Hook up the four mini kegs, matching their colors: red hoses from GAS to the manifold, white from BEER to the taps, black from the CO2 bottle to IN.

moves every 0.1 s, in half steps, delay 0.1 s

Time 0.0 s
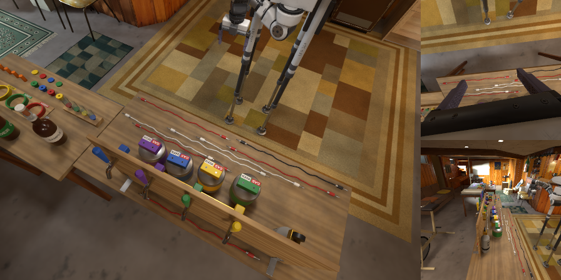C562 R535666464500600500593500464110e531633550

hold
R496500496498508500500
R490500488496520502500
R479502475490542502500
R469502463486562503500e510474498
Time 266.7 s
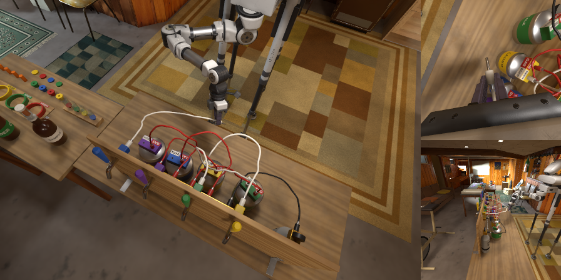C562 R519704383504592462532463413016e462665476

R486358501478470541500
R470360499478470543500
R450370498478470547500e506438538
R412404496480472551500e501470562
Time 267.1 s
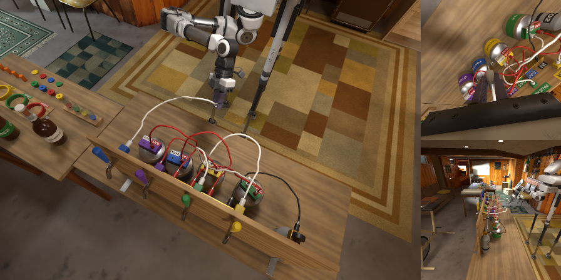C562 R515676383488584447560464428016e462647479

R382440487482474551500e497500574
R371470461484476551500e498512554
R381488431486476551500e497516520
R399520412490480548500e497520486
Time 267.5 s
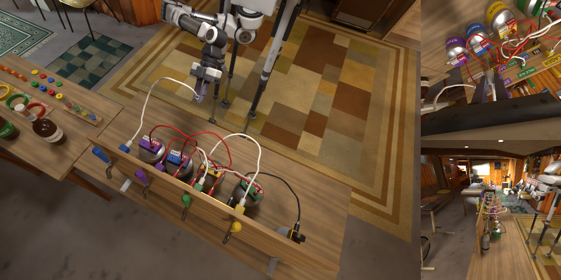C562 R490664376470567433583484447016e462645491

R420552411490484542500e495532472
R447592432493490528500e493552474
R470620455495494514500e493568482
R485634471e495580484
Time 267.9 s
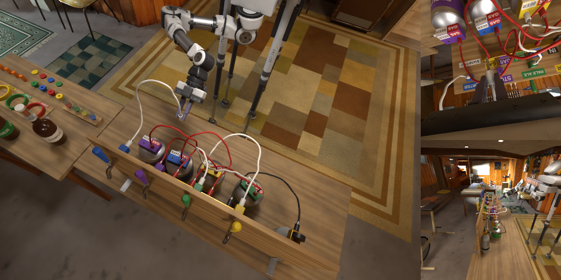C562 R478676363463557427589499454016e461650487

R489632472500500502500
R482608455
R469580435
R463548424
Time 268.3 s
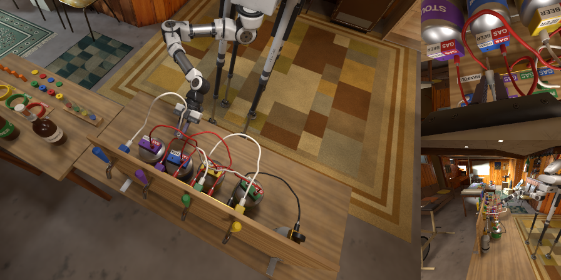C562 R474699355462556427589501454016e461665483

R463530428e508516444
R472516445e508514456
R481510465
R491502484
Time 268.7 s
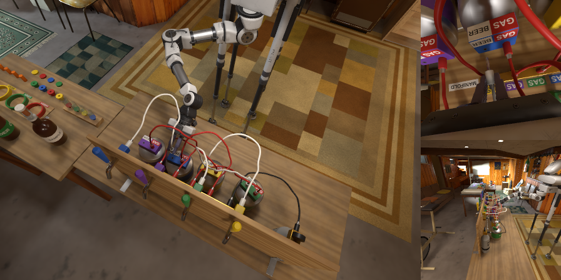C562 R467705341462557427589500454016e463669471

hold
hold
hold
hold
R500516500498500500500
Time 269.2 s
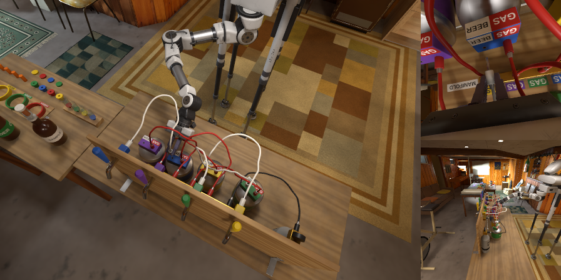C562 R467705341462556427589500454016e463670470

R500532500496500502500
R500536500
R500526500
R500518500
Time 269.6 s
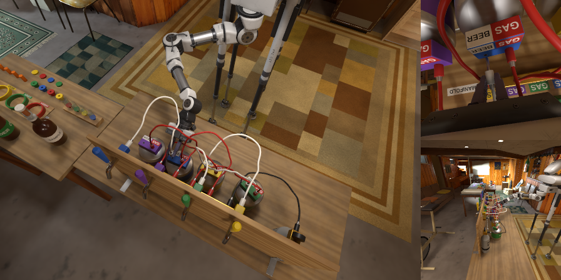C562 R467710341462555425589500454016e463673471

R500516500
R500512500
hold
hold
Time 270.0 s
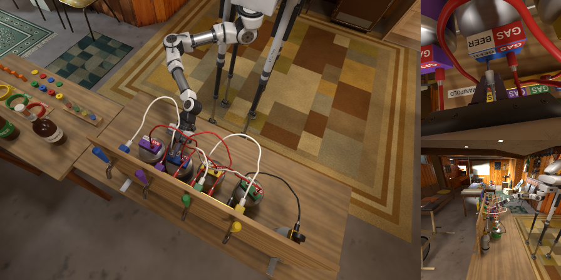C562 R467713341461555426589500454016e464675471

hold
hold
hold
hold
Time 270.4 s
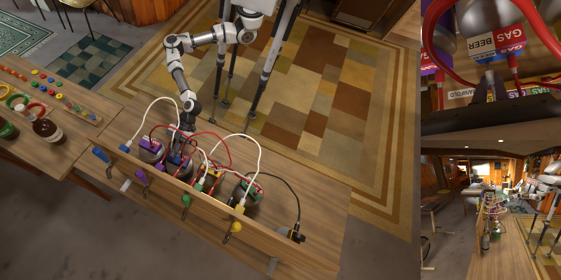C562 R467713341461555426589500454016e464675471

R502508500498498500500
R502516498
R502526498
R502532498502500498500
R500542498504500496500
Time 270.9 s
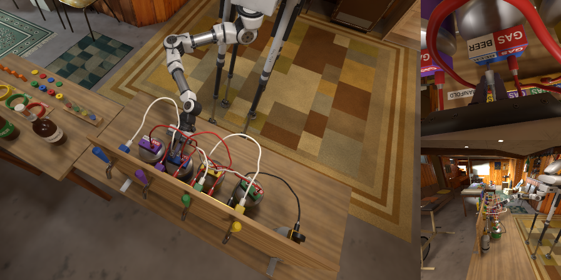C562 R467714341461553425589501455016e464677471

R500540498506500494500
R500546496508500494500
R502550496
R502550496
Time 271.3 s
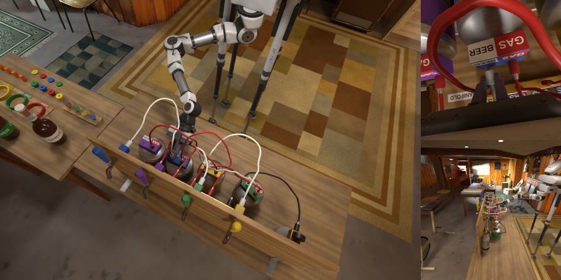C562 R467716341462554425589500455016e464678471

hold
hold
R502530496
hold
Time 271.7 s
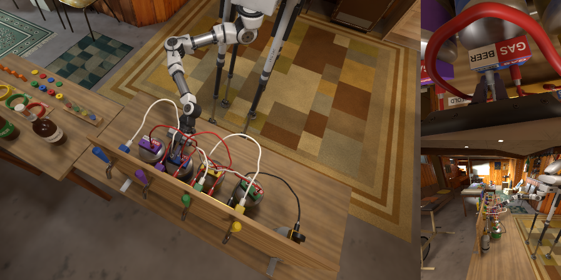C562 R466719341462555425589500454016e464679471

hold
R502534496
R502532496
R502514496502500498500
R502494498500500500500
R502490498
R502490498498500500512
hold
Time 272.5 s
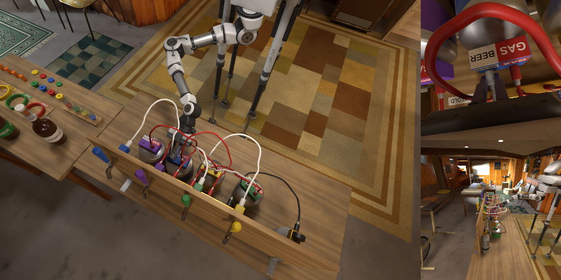C562 R466719341462555426589500454016e464678471

hold
R502490498498498502500
hold
hold
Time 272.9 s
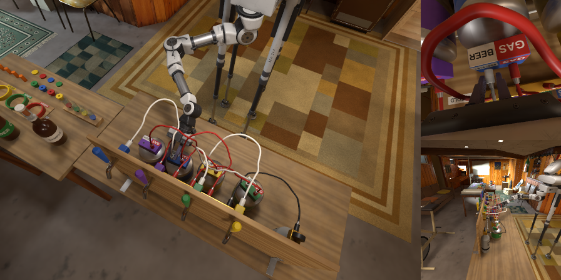C562 R467718341462554425589500454028e464678471

R500500502
R507488514494500502500
R517472533488500506500
R524446549482500509500e496518556
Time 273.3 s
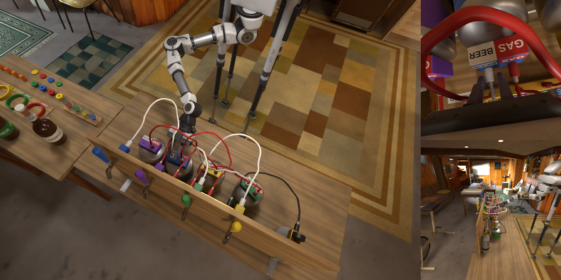C562 R468716342461552424589500455028e464679475

R528420555480500511500e495512562
R528392555480502509500
R526376551482502507500
R528378557
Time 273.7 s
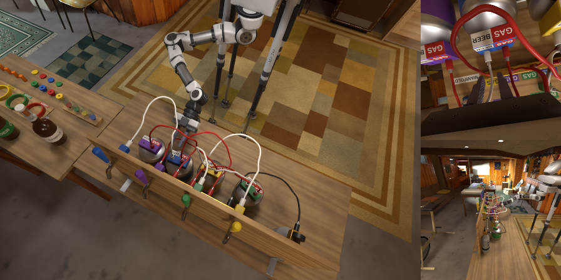C562 R473699353458538418589499454028e462678486

R533388569500500500500
R541400584510500492500
R544412592515504481500
R538436588512514458500
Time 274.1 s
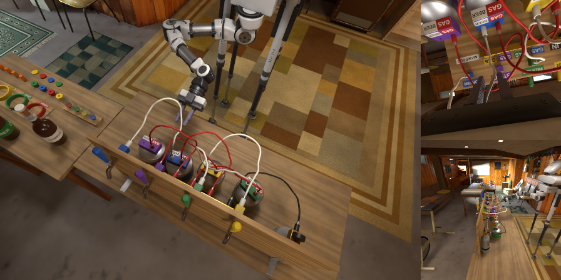C562 R480677368458540418589498454028e461662496

R529462577505524436500
R518486561499534424500
R508500548495540420500
R504506540497546420500
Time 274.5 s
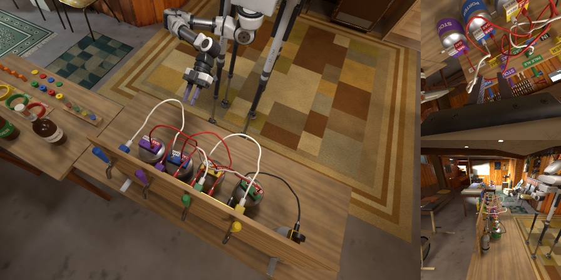C562 R486670383466558426571465439028e462663501

R504508538499548422500e502536492
R506508538501550426500
R506508540503554430500
R506506540505556432500
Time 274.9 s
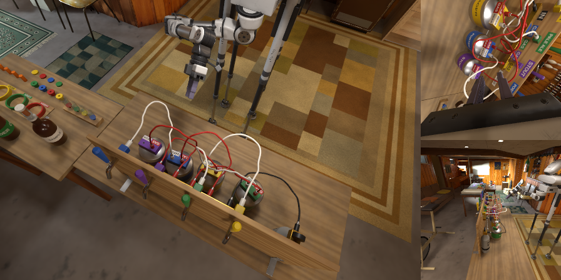C562 R487672391478573435521439424028e462669501

R506504540507558432500
R506506540511560434500
R506506540513562436500
R506504540516564441500
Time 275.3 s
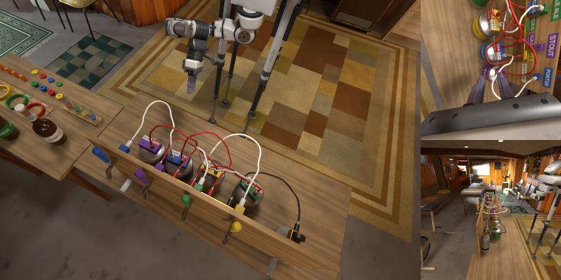C562 R488672398488583445469445423028e462671501

R506502542518566443500e501464524
R500502542520568449500e503450534
R492502542520572453500
R482502539520574461500
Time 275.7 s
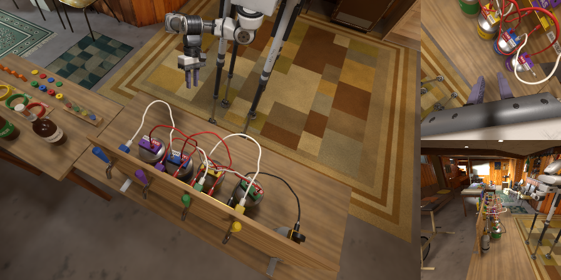C562 R489673407502592460417479448028e463664506

R468502539521576467500
R455498536521578477500e512428549
R442498538519580485500e516422547
R432498537516582493500e518430541
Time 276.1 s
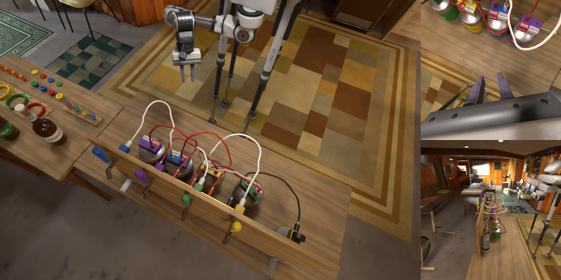C562 R482673415503596472400503498028e465653514

R429496533512582494500e515452527
R425498533510582498500e515456525
R425498535508582502500e515458519
R425496535506582504500e515460519
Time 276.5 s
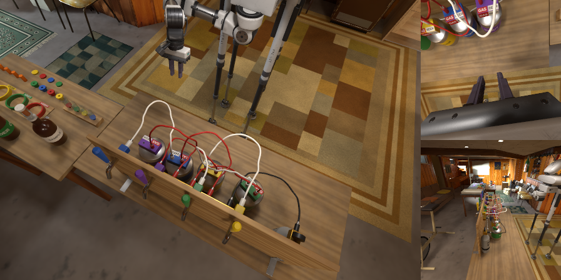C562 R468672422493598481415504552028e468644519

R425496533504584506500e514462513
R427496533502582508500
R429496533500580510500
R437496529498570510500
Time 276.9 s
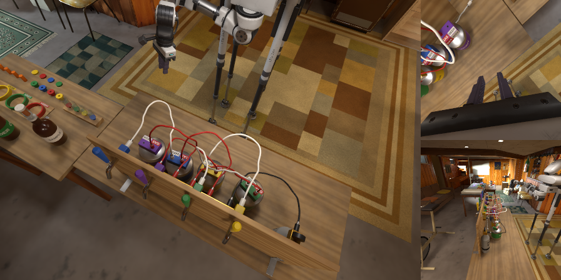C562 R453672428481598491457500590028e471637521

R449496522496556508500
R463498515498540506500
R478498509498524506500
R490500506500512504500
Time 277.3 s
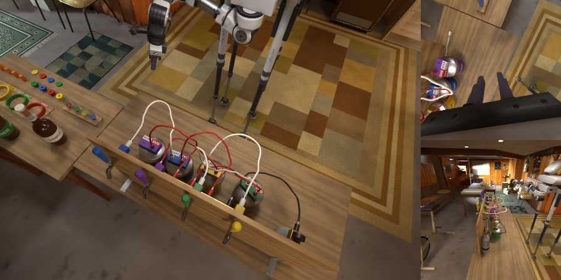C562 R444671432474597497490500599028e472634522

hold
R500500500
hold
hold
B501499500
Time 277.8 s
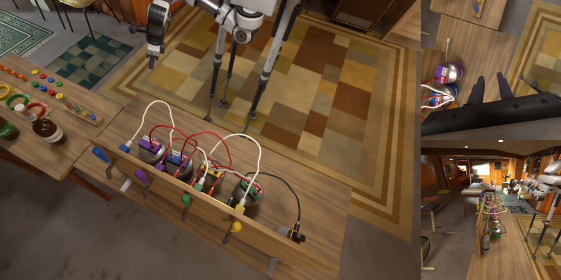C562 R442671433473596498495500600028e472634522

B504494500
B509487500
B514479500
B519472500
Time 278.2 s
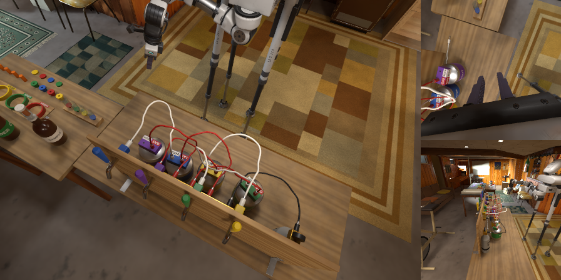C562 R439671432472596498495500600028e469634521

B522466500
B525462500
B527459500
B529457500
